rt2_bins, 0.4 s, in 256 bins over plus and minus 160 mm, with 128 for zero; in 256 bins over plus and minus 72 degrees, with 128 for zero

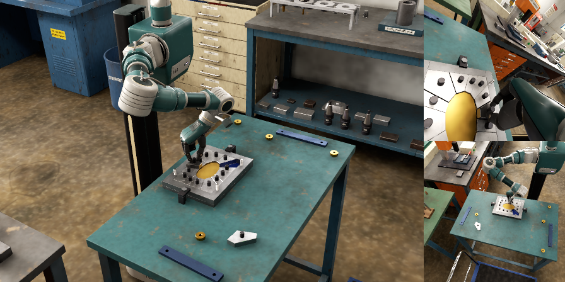R 321 -265 59, -2 -1 -100, -63 -78 2, 2, tips 15 34 124, 16 57 126, 7 45 62, -10 42 56, -22 42 51. Base. Camera 1051 -1426 993, -42 74 -53, 88 48 -3

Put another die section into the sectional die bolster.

0 128 128 122 128 128 128 255 128 128 128 128 128 128 128 128 128 128 128 128 128 128 128 128 128 128
